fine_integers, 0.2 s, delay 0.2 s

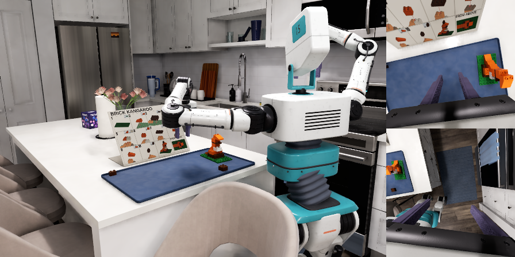R 355 -261 423, 0 0 -100, 0 -100 0, 128. L 435 408 156, 10 2 -99, 25 -97 0, 49. Base. Camera -1009 858 527, 92 -32 -22, -34 -94 -2
35543,-26085,42254,-31397,25,-12,12800,43495,40750,15573,-31018,-3880,-1584,4932,0,0,0

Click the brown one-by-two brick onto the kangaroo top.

35544,-26077,42251,-31410,25,-14,12800,42824,50969,13681,-30837,-4091,-2424,4932,1,2,-1
